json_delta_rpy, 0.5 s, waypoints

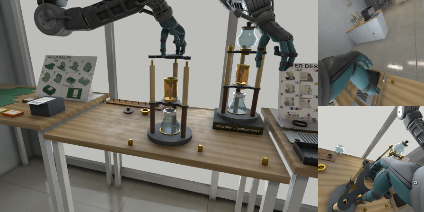R 173 120 1096, -1 1 -100, -26 96 1, 72, tips 15 3 124, 24 89 125, 7 91 125, -11 43 56. L 450 327 1074, 0 -1 -100, -100 1 0, 69, tips 15 -5 125, 24 -89 126, 6 -89 125, -10 -40 66. Base. Camera 859 -290 1146, -84 44 -32, 46 89 1

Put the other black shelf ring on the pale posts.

{"right": {"position": {"x": 0.2, "y": 0.4, "z": -6.0}, "rotation": {"roll": -0.2, "pitch": -0.4, "yaw": 0.5}, "grip": 0.59, "thumb": {"thumb_x": 3.3, "thumb_y": 39.3, "thumb_z": -5.1}, "index": {"index_x": -1.6, "index_y": -21.9, "index_z": -1.4}, "middle": {"middle_x": -1.3, "middle_y": -16.6, "middle_z": -2.4}, "ring": {"ring_x": 0.5, "ring_y": -0.4, "ring_z": 0.3}}, "left": {"position": {"x": 0.1, "y": -0.3, "z": -0.1}, "thumb": {"thumb_x": 0.1, "thumb_y": -0.1, "thumb_z": 0.0}, "index": {"index_x": -0.1, "index_y": -0.5, "index_z": -0.1}, "middle": {"middle_x": 0.0, "middle_y": -0.5, "middle_z": 0.0}, "ring": {"ring_x": 0.0, "ring_y": 0.0, "ring_z": 0.1}}, "base": {"forward": 0.1, "left": 0.1, "turn_left": 0.0}}
